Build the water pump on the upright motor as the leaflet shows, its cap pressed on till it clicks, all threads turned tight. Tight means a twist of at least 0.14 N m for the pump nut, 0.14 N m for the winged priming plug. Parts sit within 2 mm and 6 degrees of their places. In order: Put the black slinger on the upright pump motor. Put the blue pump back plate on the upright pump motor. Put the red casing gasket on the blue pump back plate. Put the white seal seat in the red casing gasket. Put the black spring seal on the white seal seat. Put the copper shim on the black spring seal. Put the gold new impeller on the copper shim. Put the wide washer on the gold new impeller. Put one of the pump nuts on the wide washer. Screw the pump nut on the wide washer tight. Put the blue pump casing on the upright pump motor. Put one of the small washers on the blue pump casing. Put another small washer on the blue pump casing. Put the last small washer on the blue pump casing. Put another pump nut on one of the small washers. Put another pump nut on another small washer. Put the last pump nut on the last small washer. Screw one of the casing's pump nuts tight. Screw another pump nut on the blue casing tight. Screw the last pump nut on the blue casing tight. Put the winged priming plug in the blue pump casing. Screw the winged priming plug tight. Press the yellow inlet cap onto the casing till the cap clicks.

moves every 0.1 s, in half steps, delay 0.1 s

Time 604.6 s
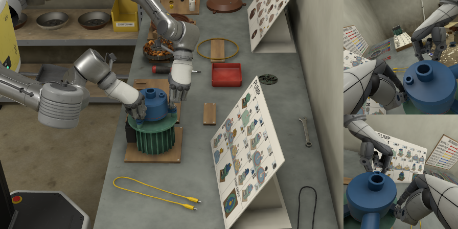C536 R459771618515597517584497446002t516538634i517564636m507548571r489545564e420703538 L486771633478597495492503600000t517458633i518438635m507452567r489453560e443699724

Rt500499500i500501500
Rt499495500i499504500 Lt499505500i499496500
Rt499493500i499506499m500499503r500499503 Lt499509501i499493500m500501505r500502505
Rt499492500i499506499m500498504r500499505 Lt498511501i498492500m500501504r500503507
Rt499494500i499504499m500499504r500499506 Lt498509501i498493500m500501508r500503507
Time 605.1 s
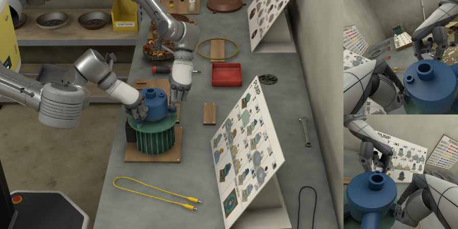C536 R459772618515597517584497446009t516532634i517568635m507547573r489544565e420703538 L487772633478597495492503600006t516465633i517432635m507452570r489455563e443699724

R496496502498490498500i499500500m500499504 L496496500500514498500i499498500m500500504r500501506
R498492500500470498500t500501500m499500502r500500503 L496490498500542498500t500499500i500502500e507530446
R500492498500462500500t501504500m499500502 L498492496500550500500m500500502r500500503e507534428
R500494496500476500500i500498500m500501502 L498496496500532500500t500497500i500503500e503520448
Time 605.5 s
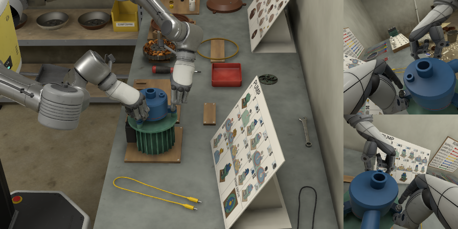C536 R459771618513597518590496457013t515529634i516570635m507546577r489543571e416701534 L487771633479598499511503599013t515470634i516429635m507453575r489456570e444703716

Lt500498500m499500502
Ri500499500m500501502 Lm499500502
L496498506m500500502
Lm500500502
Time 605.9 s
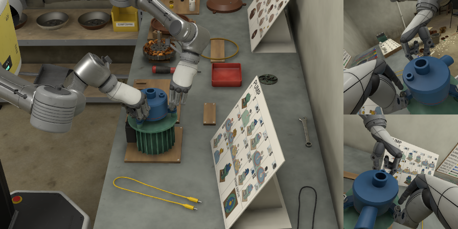C536 R459771618511597519593496464009t516532634i516569635m507547580r489544571e416701533 L487771633479598501519503598009t516468634i516431635m507453577r489457571e444703714

Lm500500502
L498498498
hold
Lm500499501
